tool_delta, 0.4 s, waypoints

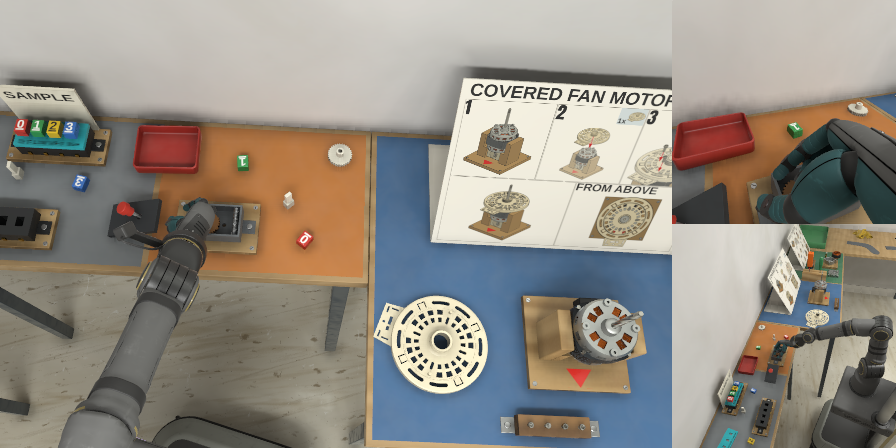R -211 889 367, -49 77 41, 69 6 72, 9, tips 13 23 104, 13 53 105, 5 36 62. Base. Camera 959, 4 93 37, 100 -4 0

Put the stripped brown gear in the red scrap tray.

R485512492468506529495t500501501i500502501m500501501 B500500500
